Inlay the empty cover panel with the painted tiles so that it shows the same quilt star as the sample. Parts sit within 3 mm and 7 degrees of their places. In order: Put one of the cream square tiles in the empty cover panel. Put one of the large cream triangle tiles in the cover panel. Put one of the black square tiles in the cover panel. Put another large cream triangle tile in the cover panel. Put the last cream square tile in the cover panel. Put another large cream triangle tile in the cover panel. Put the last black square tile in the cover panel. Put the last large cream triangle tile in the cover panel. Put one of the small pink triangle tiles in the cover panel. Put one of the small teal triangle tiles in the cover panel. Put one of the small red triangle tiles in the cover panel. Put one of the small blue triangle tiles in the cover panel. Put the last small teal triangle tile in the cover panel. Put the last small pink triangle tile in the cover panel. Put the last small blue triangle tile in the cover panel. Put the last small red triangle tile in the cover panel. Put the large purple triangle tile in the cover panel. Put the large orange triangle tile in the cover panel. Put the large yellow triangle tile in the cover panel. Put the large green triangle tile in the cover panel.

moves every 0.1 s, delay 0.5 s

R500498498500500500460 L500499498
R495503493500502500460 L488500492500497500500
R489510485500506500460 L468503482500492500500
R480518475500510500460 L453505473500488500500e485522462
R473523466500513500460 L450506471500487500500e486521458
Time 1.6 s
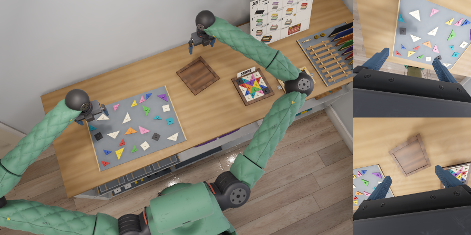C572 R528796442500600500593500538110e630759368 L401786343500600500592500538110e324750245

R470528461500515500478 L450505471500487500500e488523460
R470530460500516500500 L451505472500487500500e489525461
R470531460500516500500 L451506472500487500500e491526462
R470530461500516500500 L452506473500487501500e493525464
R471530460500516501500 L452506472500487501500e495525466
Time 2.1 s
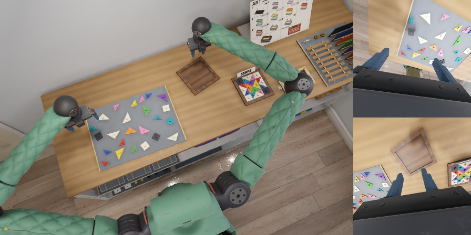C572 R521803433500600500597500526026e630760369 L385788335500600500586500551110e318757230

R471530460500516501500 L452505473500487500500e497524468
R471530461499515501500 L452504473500487500500
R471530461499515500500e473498514 L452505473500487501500
R471529462500516500500e471496514 L453505473499488501500
R471530461500516500500e469498515 L453505473499487501500
